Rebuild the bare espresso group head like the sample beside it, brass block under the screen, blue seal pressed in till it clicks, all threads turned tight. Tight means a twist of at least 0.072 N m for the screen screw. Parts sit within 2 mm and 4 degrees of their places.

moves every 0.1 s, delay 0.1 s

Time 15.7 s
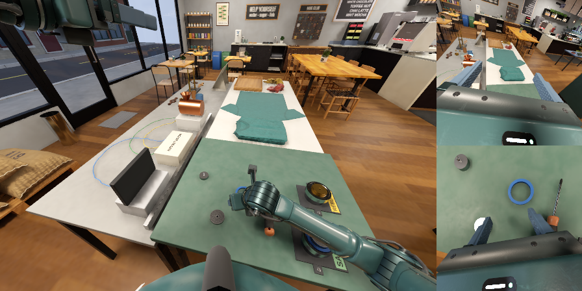C538 R520627326491587549598499520077e591599270 L459499345547517586588499452110e384545283

R463515492499493500500e481496518
R471514494499494500500e485497512
R481513496
R490512498
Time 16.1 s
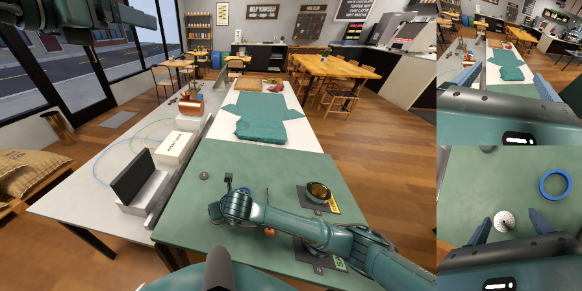C538 R504633323486588546595499530080e582598278 L459499345547517586588499452110e384545283

R496509499500499501500
hold
hold
hold
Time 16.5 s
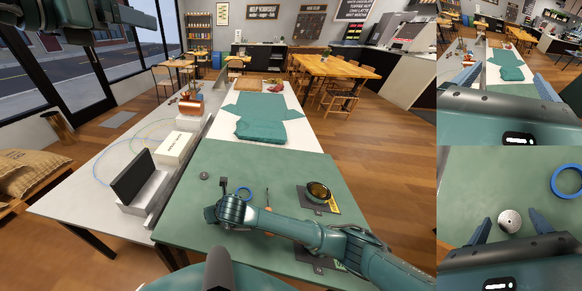C538 R501637322485588546595500531080e581599278 L459499345548517586588499452110e384545283

hold
hold
R498507498500500500497e500497504
R497513496500500500489e501495506
R498511497e501496504
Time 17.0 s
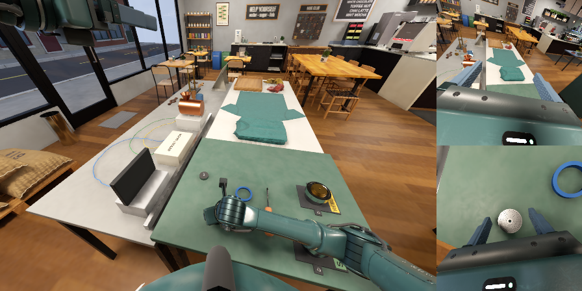C538 R500638322485588546595500531074e581598278 L459499345547517586588499452110e384545283

R500506499
hold
R500501500
R499500500500500500478
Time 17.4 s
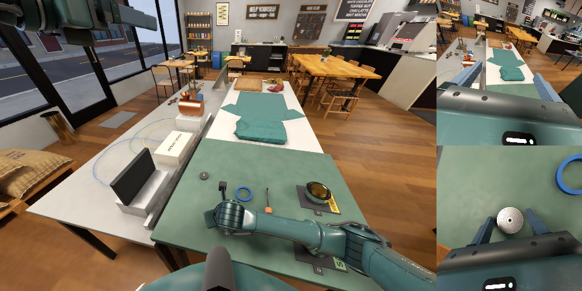C538 R500641321485588546595500531069e581598279 L459499345548517586588499452110e384545283

hold
hold
hold
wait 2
R503494501500500500490
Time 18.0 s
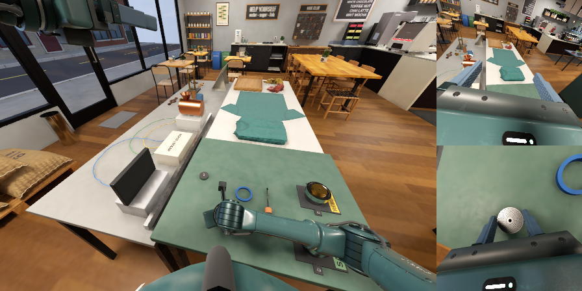C538 R500641321485588546595500531054e581598279 L459499345548517586588499452110e384545283

R507487502500501500500
R518481504500504500500
R530479506500506500500
R542480508500508499500
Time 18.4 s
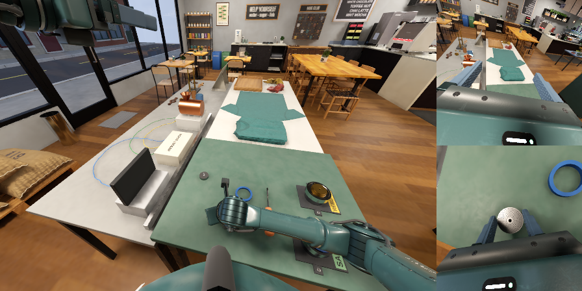C538 R503636322486588546596500529054e584596279 L459499345548517586588499452110e384545283

R549482510500509499500
R552485511500509500500
R552487511500509500500
R552489510500510500500
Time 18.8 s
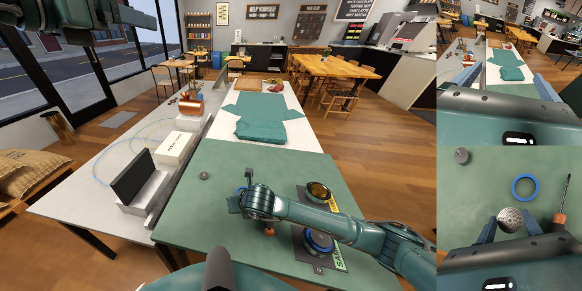C538 R523628326492588548599500517054e598590276 L459499345548517586588499452110e384545283

R553490510500510499500
R553491511500509499500
R553492511500509500500e530475482
R553493510500509500500
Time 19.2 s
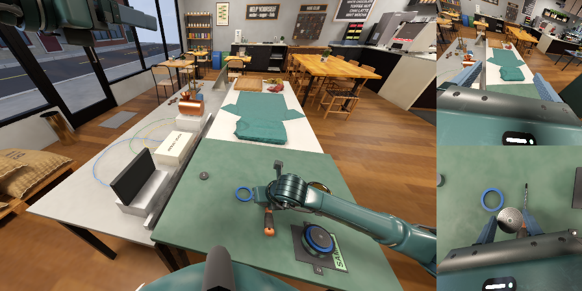C538 R545624330499588548600500503054e612582268 L459499345548517586588499452110e384545283

R553493511500509500500
R553495511499510499500
R554496511499510499500
R553497510500509500500
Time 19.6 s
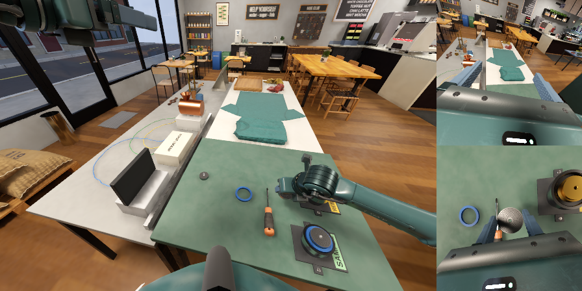C538 R568621335505588548599500489054e622572260 L459499345548517586588499452110e384545283

R552498510500509500500
R548499509500509500500
R542501508500507500500
R535503507500506499500
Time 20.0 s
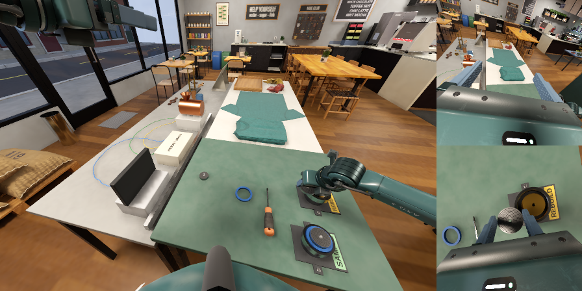C538 R590620338511588546597500476054e628565253 L459499345548517586588499452110e384545283

R527505505500504499500
R517506504500502500500
R510506502
R504504501
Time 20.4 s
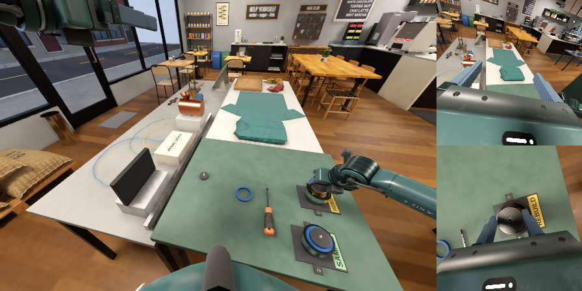C538 R602622341514588546595500470054e629562251 L459499345548517586588499452110e384545283

hold
hold
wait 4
R501500499
R501501499
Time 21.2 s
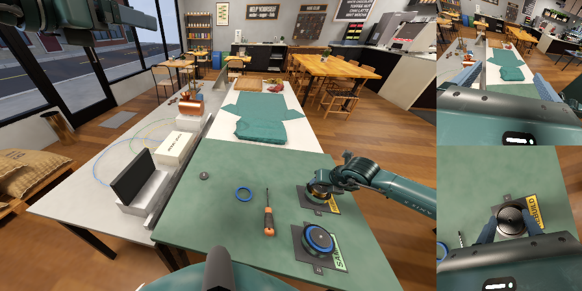C538 R603623341514588546595500470054e630562251 L459499345548517586588499452110e384545283

R501502499
R501503500
R500504500
R500504500
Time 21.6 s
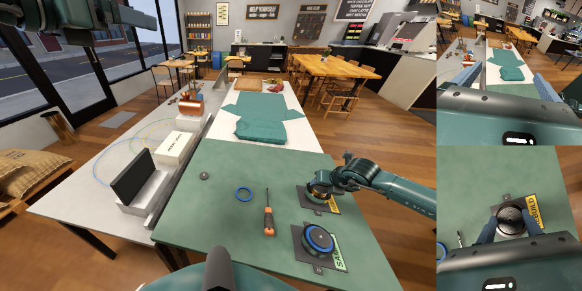C538 R603623341515588546595500470054e630562250 L459499345548517586588499452110e384545283

R500504500
R500504500
hold
hold
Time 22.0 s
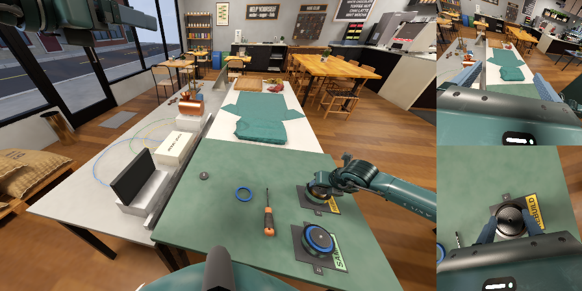C538 R603625341514588546595500470054e629563250 L459499345548517586588499452110e384545283

R500502500500500500510
R500502500500500500508
hold
R500499500
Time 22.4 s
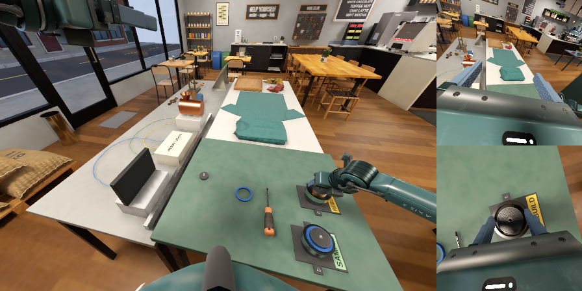C538 R603625341514588546595500470062e629563250 L459499345548517586588499452110e384545283

R500495500
R499488500
R489485501500499500506
R471486502500496500500
